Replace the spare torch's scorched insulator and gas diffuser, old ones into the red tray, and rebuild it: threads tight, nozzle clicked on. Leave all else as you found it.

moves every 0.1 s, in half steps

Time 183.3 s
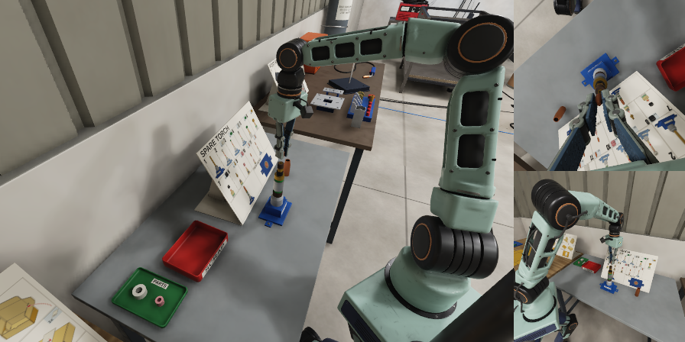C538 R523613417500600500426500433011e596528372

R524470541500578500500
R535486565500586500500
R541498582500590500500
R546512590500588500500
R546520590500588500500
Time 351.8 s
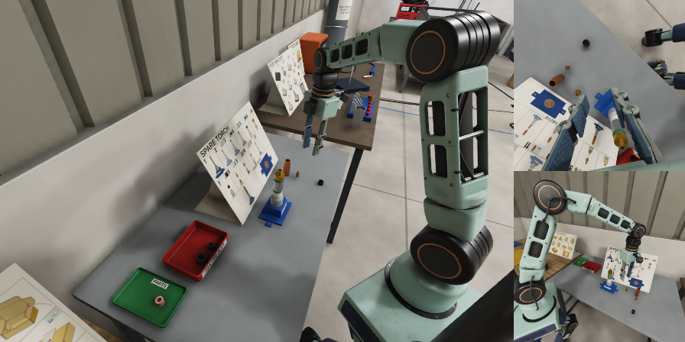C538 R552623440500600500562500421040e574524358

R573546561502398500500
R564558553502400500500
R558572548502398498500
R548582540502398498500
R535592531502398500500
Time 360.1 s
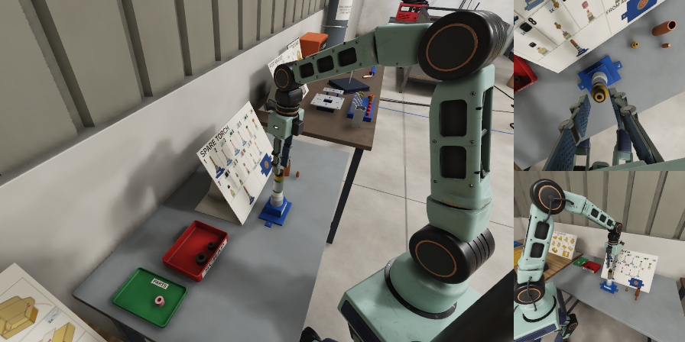C538 R522625416500600500561500579035e576522355

R507452536
R513472566500500500500
R516496589
R518520603
R518538601
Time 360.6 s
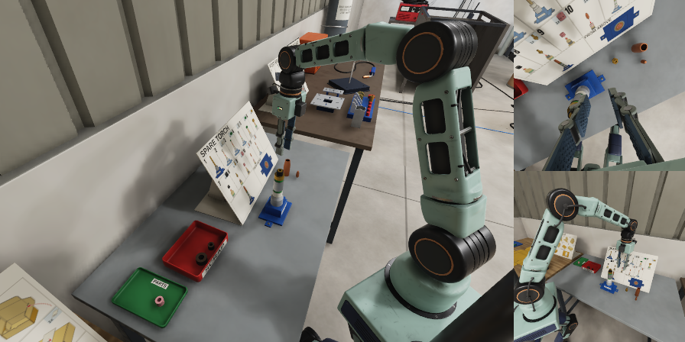C538 R526623437500600499561501579035e574527365

R516562589
R511582570
R506600548
R503608526
R500610510
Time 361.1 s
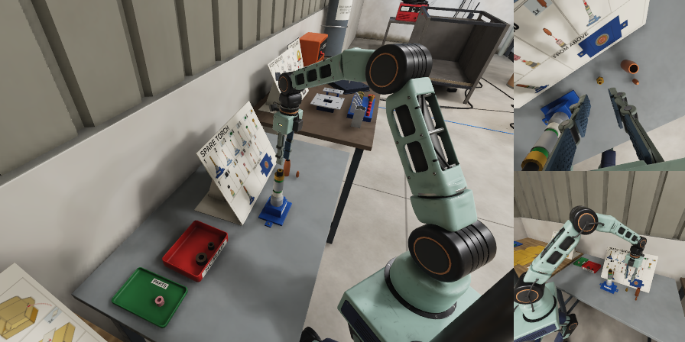C538 R529647451500600499561501579035e570539381

R500604502
R498584500
R500558498
R500530498
hold
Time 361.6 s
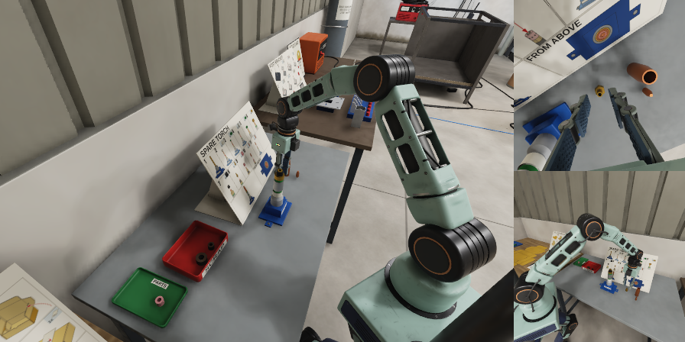C538 R529664451500600499561500579035e567546387

hold
hold
R500512500500502500500
R500526502
R500536500500502500500
R500538500
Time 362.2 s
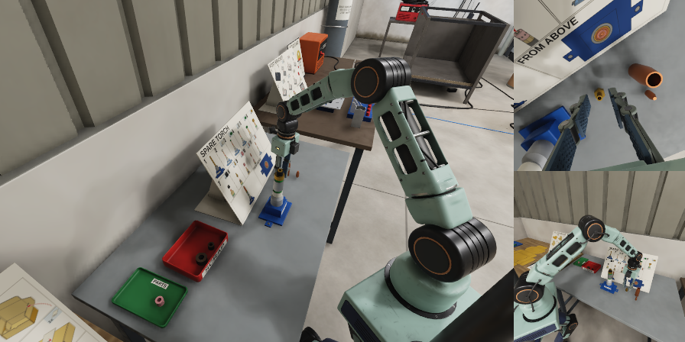C538 R529668451500600500562500578035e566548389

R500534500
R500528500
R500514500
hold
hold
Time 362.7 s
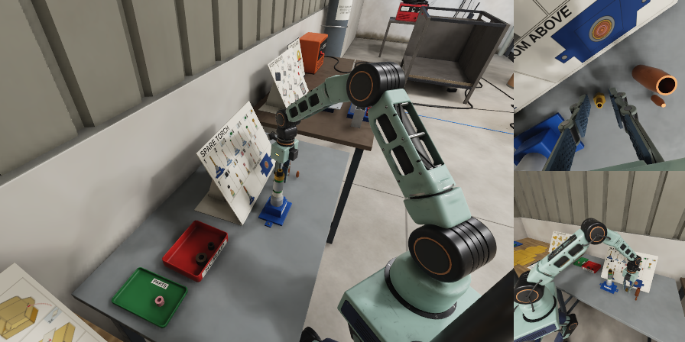C538 R529674451500600500562500578035e565551390

R500500500500500500473
hold
hold
hold
hold
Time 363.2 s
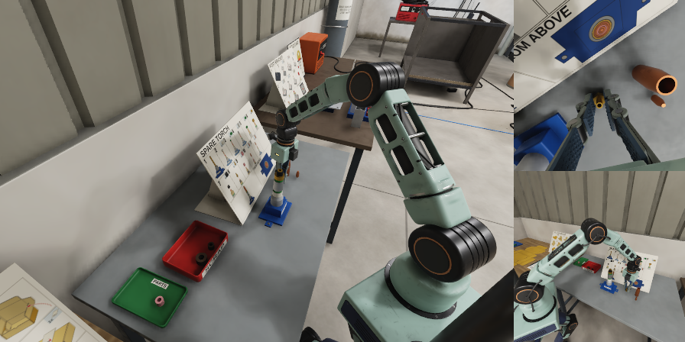C538 R529674451500600500562500578017e565551390

hold
hold
hold
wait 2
R500480500
R500460500500494500500
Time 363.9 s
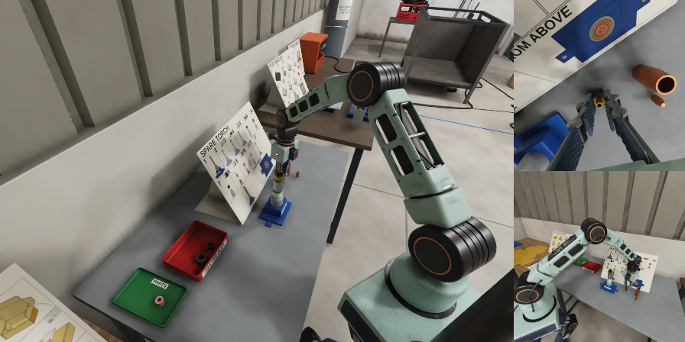C538 R529673451500600500562500578017e565550390

R500438500500458500500
R500424500502418500500
R502412500502398500500
R502410498500394500500
R500410498500396498500
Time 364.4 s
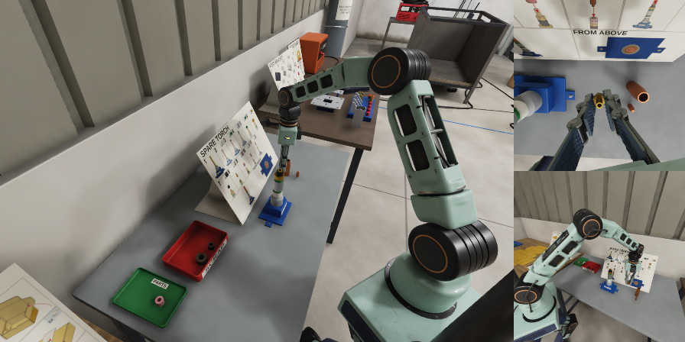C538 R529652451499600501497499600017e574542386

R500408494500394498500
R497410482500392498500
R495416472500394500500
R492426456500396498500
R492434442500392498500
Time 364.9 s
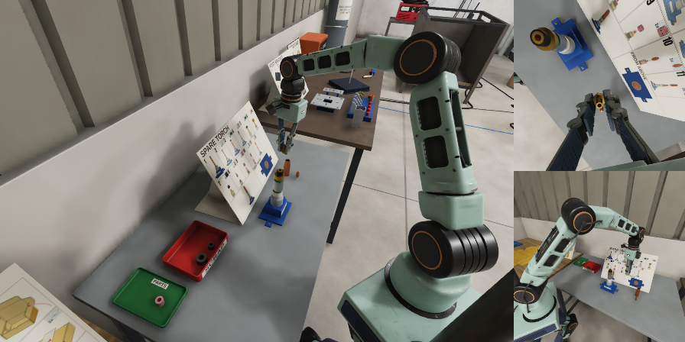C538 R528629445500600501415499552017e582534379

R489448428500392498500
R487464418498394500500
R484480415498394498500
R485490419500398498500
R488498440500418500500
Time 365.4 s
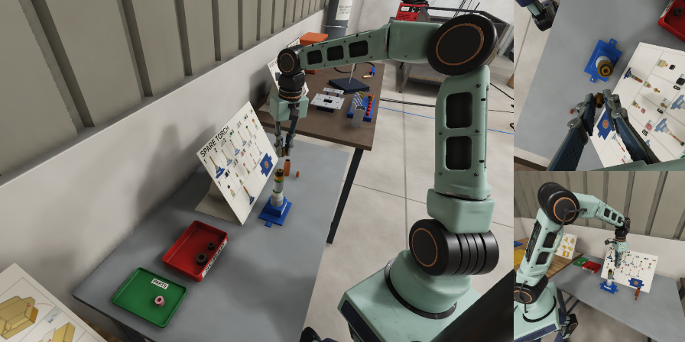C538 R524620424500600501410500457017e588526368

R492502462498438500500
R497504476498450498500
R497506478498452498500e531514529
R495512480500466500500e542524546
R500524492e532524541
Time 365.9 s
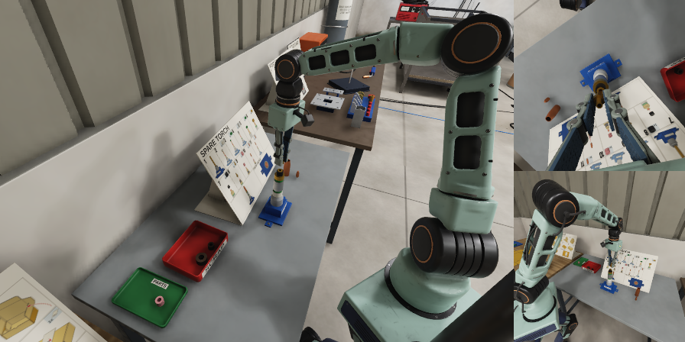C538 R522621417500600501439501420017e594527371

R498522494e515514525
R498512498498500500500
hold
hold
hold
R500500500
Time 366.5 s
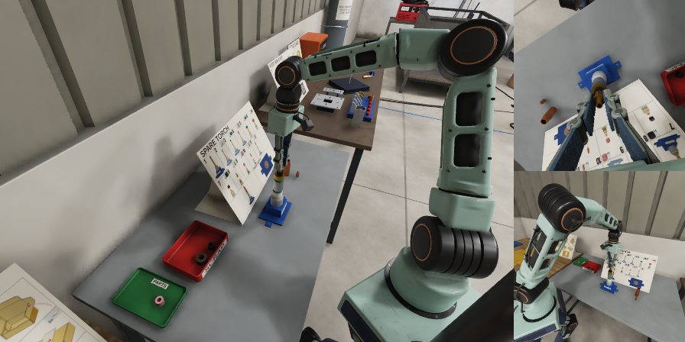C538 R522624416500600500440500420017e596530375

R500504500e506504506
R500508500e508508512
R502510500e509510514
R502510500500500500500e506508510
R500510502e502504506
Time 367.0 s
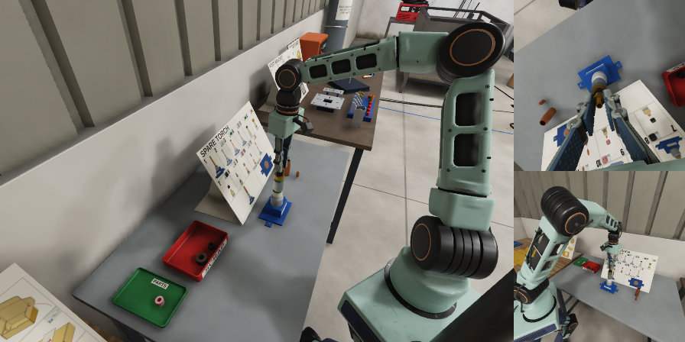C538 R522626416500600500440500420017e598531377

R500508500e500502504
R500500500
hold
hold
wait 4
R500502500502508500500
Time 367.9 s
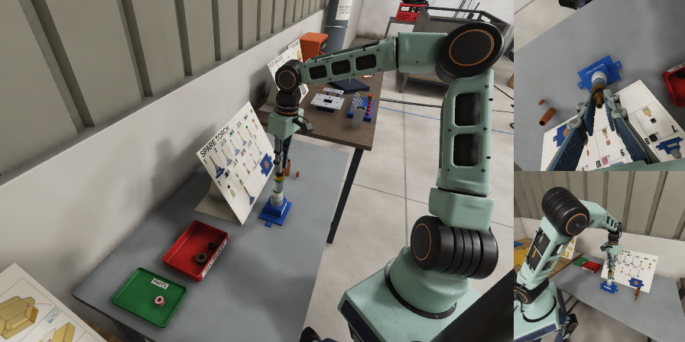C538 R522626416500600500440500420017e597532378

R500502500500548500500
R500502500500592500500
R500502500500614500500
R500502500500618500500
R500502500500618500500
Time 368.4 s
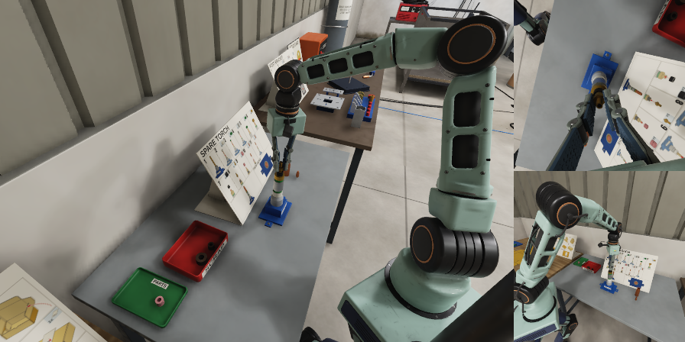C538 R522627416500600500401500487017e592527371

R500502500500616502500
R502502500500618502500
R500502500500618500500
R500502500500618500500
R502502500500618502500
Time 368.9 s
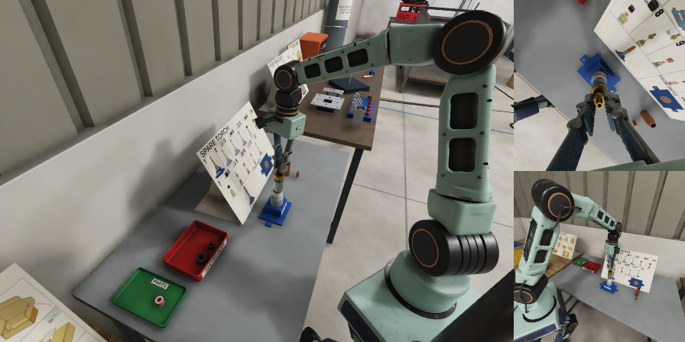C538 R522627416500600500443500582017e586524364

R502502500500616502500
R502502500498618500500
R500500500498618500500
R500500500500618500500
R500500500500618502500
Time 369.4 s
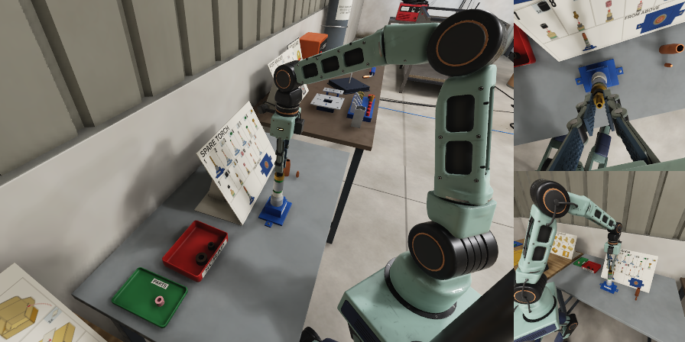C538 R522627416500600501547499588017e582523360

R500500500498616502500
R500500500498618502500e494500492
R500500500500620502500
R500500498498618502500
R500500498498616502500
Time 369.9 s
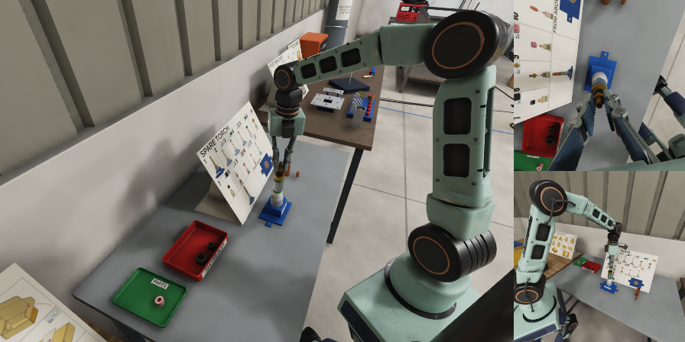C538 R522627416500600500600500498017e579523357

R500500498498616502500
R500500498500616502500
R500500500498620502500
R500500500498618502500
R500500500500618502500
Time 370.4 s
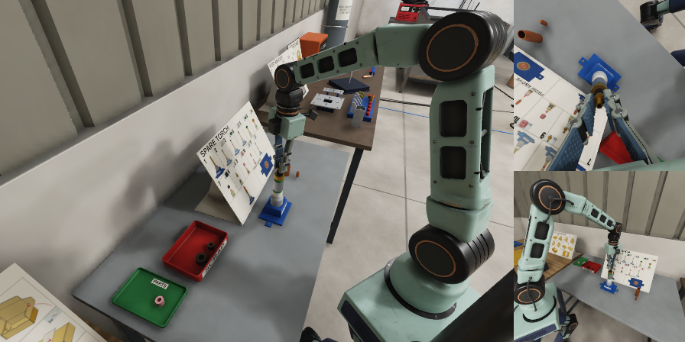C538 R522627416500600500544500410017e576522355

R498500500500618500500
R498500500498618502500
R498500500498612502500
R498500500500580500500
R498500500500546500500
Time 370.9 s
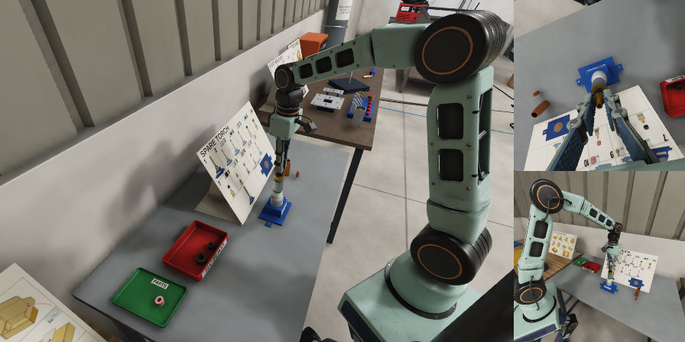C538 R522627416500600500449500414017e574522352

R498500500500530500500
R498500500500528500500
R500502500498526502500
R500502500498526500500e473502481
R498502498498528500500e450504464
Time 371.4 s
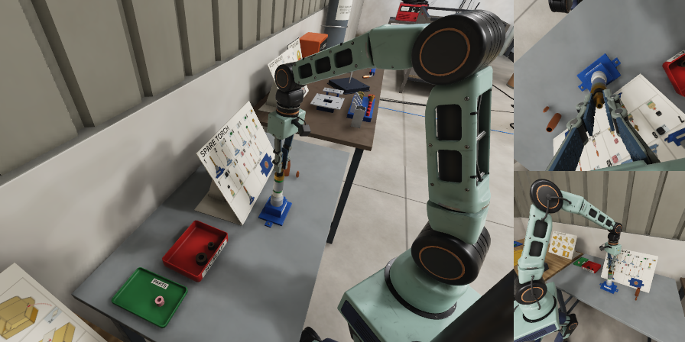C538 R522627416499600500430500429017e571523350

R498504498500528500500e444508458
R498502500500520500500e457508470
R498502500500508500512
hold
hold
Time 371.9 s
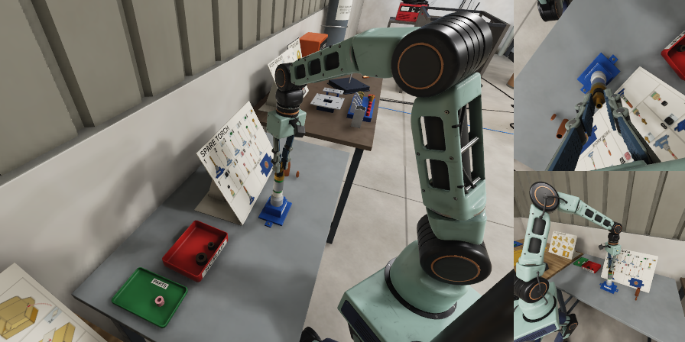C538 R522627416500600500418500442025e563524344

hold
hold
R500500500500470500500
R500500500500426500500
R502500500502398500500
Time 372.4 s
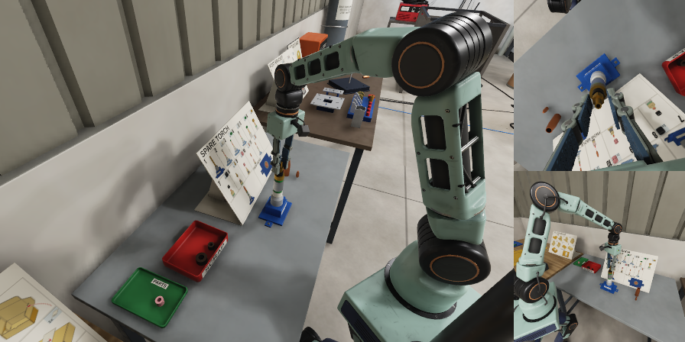C538 R522627416500600500436500423029e564524345

R500498500502390500500
R500498500502388500500
R500500500502390500500
R500500500502388500500
R500500500500388498500
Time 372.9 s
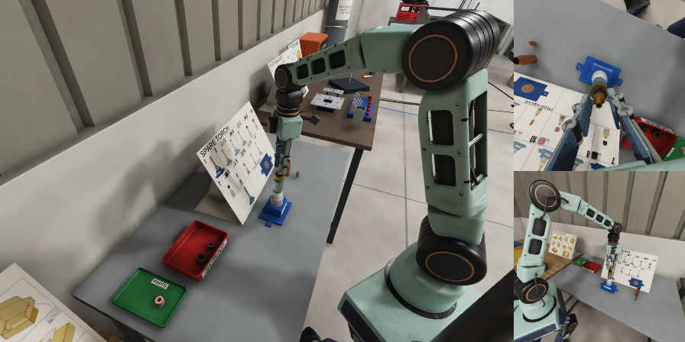C538 R522627416499600501534501406029e568523348

R500500500500390498500
R500500500502390500500
R500498500502388500500
R502498500500388500500
R500500500500390500500
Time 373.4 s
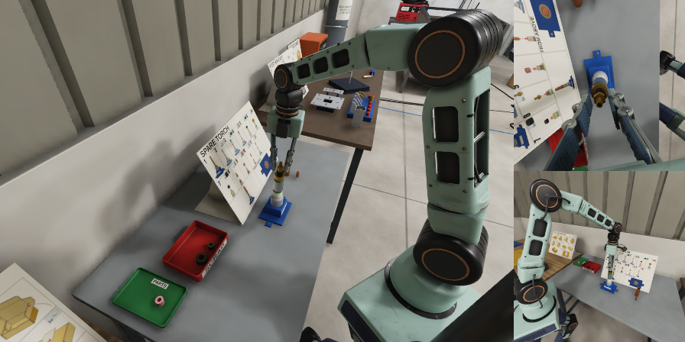C538 R522627416500600500598500483029e571522350

R500500500502388500500
R500500500502388500500
R500500500500390498500
R500500500500390498500
R500500500502386500500
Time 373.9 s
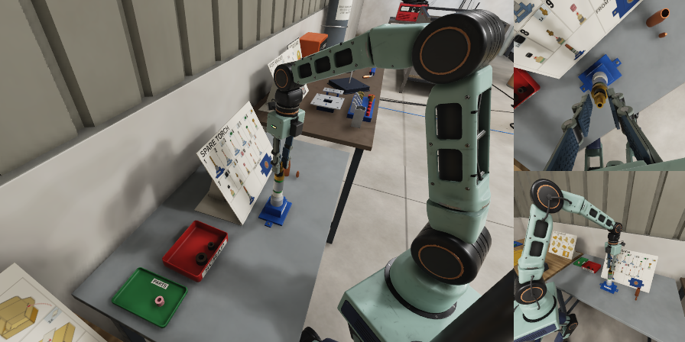C538 R522627416500600500565500576029e573522352

R500500500502388500500
R500500500500390500500
R500500500500388498500
R502500502502388500500
R500500500502388500500
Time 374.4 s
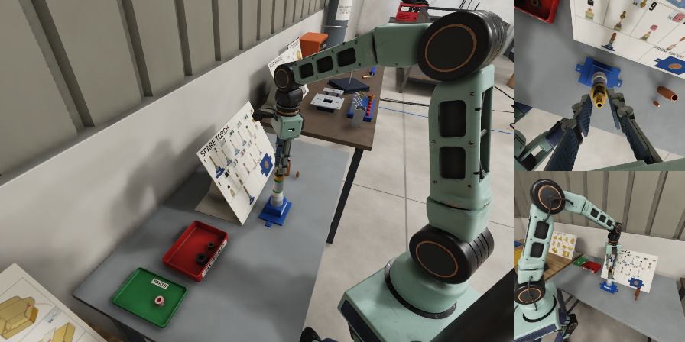C538 R522627416500600500467500594029e576522354

R500500500502386500500
R500500500502390498500
R500500500500390498500
R500500500500390500500
R500500500500390500500
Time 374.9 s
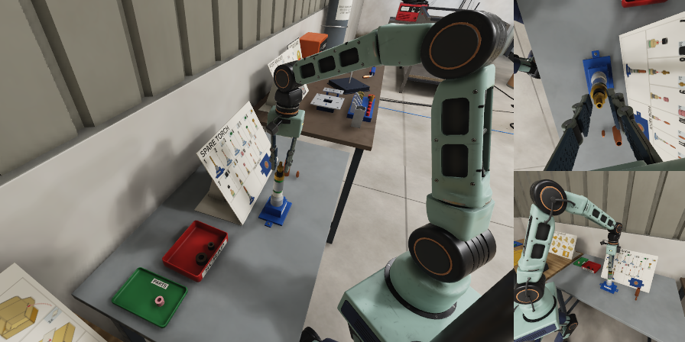C538 R522627416500600500402500518029e579523357

R500498500502386500500
R500500500502388500480
R500500500500418500500
R500500500500462500500
hold
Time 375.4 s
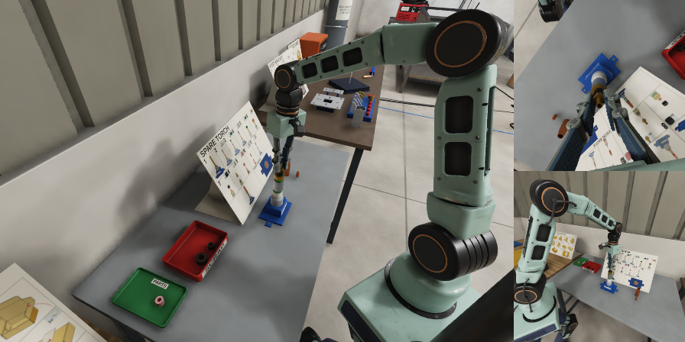C538 R522627416500600500419500442017e581523359

hold
hold
hold
hold
R500500500500546500500
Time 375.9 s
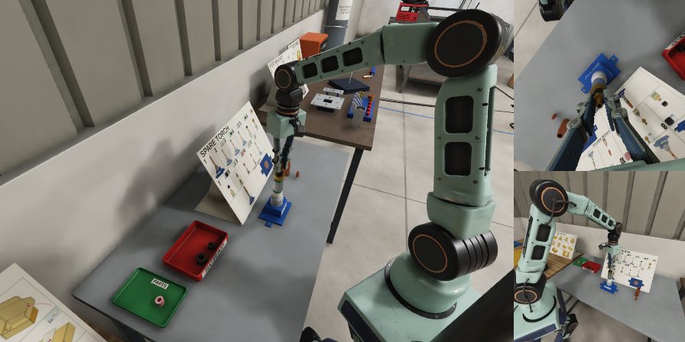C538 R522627416500600500416500446017e581523359

R500500500500594500500
R500500500500610500500
R500500500498612502500
R500500500498612502500
R500500500500612500500
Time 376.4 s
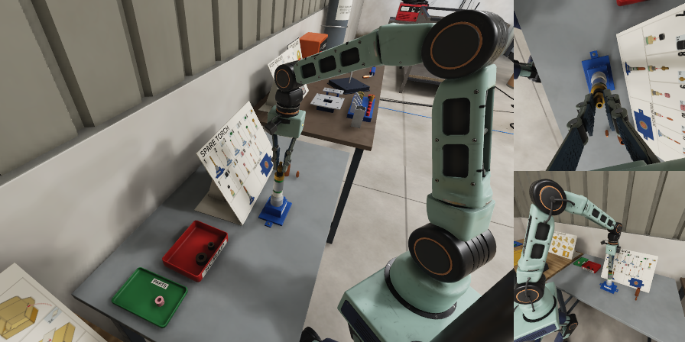C538 R522627416500600500410500544017e578522356

R500500500500612500500
R500500500498612502500
R500500500498612502500
R500500500498612502500
R500500500498612500500e485500487
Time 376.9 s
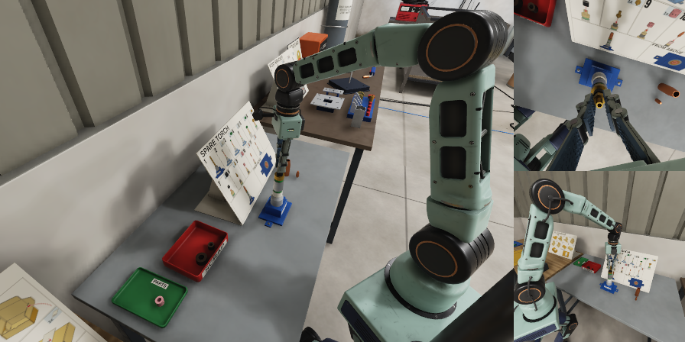C538 R522627416500600500493500600017e576522354

R500500500498614500500
R500500500500610500500
R500500500498612500500
R500500500498612502500
R500500500498612502500
